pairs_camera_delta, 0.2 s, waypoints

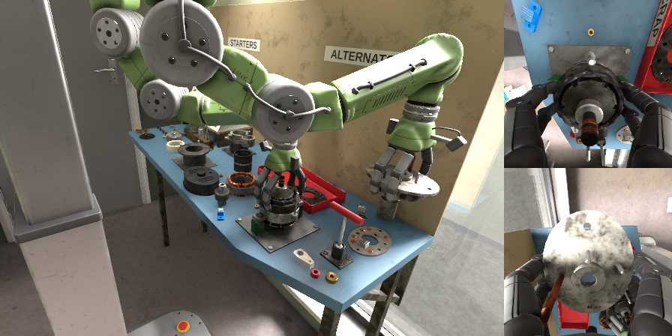R 318 37 626, -4 90 43, -82 22 -53, 97, tips 19 -57 147, 18 56 147, -18 56 147, -18 -55 147. L 75 79 779, -4 90 43, 82 -22 53, 91, tips 19 55 147, 18 -52 147, -18 -52 147, -18 55 147. Base. Camera 500, 4 -90 -43

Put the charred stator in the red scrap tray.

R: position x=+0 y=-1 z=+0 rotation rx=+0.0 ry=+0.0 rz=-0.1 grip=-15 thumb thumb_x=+0 thumb_y=+37 thumb_z=-2 index index_x=+0 index_y=-58 index_z=-12 middle middle_x=+0 middle_y=-60 middle_z=-13 ring ring_x=+0 ring_y=+56 ring_z=-11 | L: position x=+1 y=-10 z=-5 rotation rx=-0.1 ry=+0.0 rz=+0.0 grip=-15 thumb thumb_x=+0 thumb_y=-39 thumb_z=-5 index index_x=+0 index_y=+56 index_z=-15 middle middle_x=+0 middle_y=+56 middle_z=-14 ring ring_x=+0 ring_y=-60 ring_z=-14
